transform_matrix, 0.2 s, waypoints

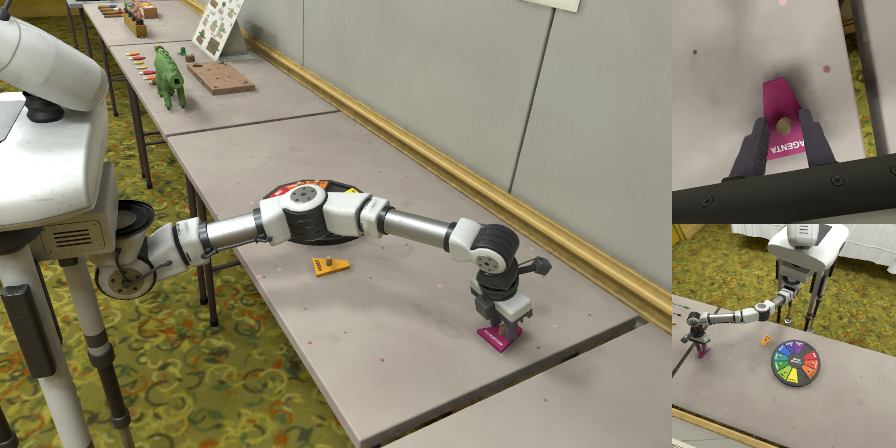R 918 -270 27, 35 8 -93, 19 -98 -1, 31. Base. Camera 361 -884 715, 27 81 -53, 95 -29 4
matrix: 0.918 0.189 0.350 0.918 0.172 -0.982 0.078 -0.270 0.358 -0.011 -0.934 0.027; gripper: 0.031
base: 0.000 0.000 0.000

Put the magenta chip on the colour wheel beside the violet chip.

matrix: 0.918 0.189 0.349 0.918 0.172 -0.982 0.078 -0.270 0.358 -0.012 -0.934 0.027; gripper: 0.000
